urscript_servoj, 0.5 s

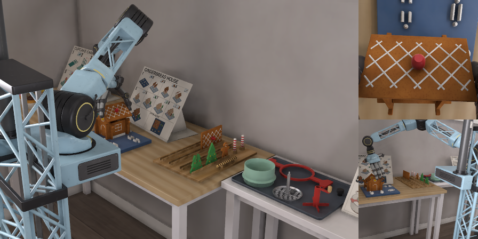R joints -26 62 48 77 -51 78 -103, 555 560 147, 0 -28 -96, -100 -9 2, 134, tips 0 -80 177, 30 95 176, 0 77 179, -30 95 176. Torso joints 577. Camera -539 -1314 908, 58 73 -35, 79 -62 1
servoj([-0.4456, 1.0877, 0.8445, 1.3430, -0.8931, 1.3603, -1.7995])
rq_move(31)
set_thumb([0.000, -0.080, 0.177])
set_index([0.030, 0.095, 0.176])
set_middle([0.000, 0.077, 0.179])
set_ring([-0.030, 0.095, 0.176])
set_torso([0.577])

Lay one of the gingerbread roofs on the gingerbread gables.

servoj([-0.4199, 1.0752, 0.8525, 1.3880, -0.9054, 1.2933, -1.7820])
rq_move(56)
set_thumb([0.000, -0.065, 0.179])
set_middle([0.000, 0.052, 0.182])
